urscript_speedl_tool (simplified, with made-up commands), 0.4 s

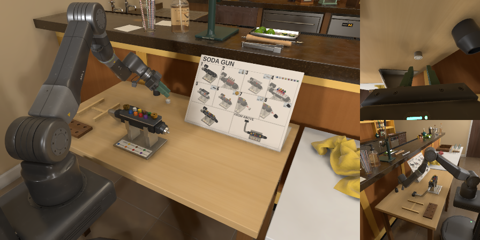R -75 582 1167, 70 72 -1, 4 -2 100, 34. Base. Camera 1416, -1 54 84, 100 2 0

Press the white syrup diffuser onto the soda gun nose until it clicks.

speedl(in_tool([0.012, -0.002, 0.012, 0.01, -0.03, -0.07]), a=5)
rq_move(175)
set_base([0.000, 0.000, 0.000])
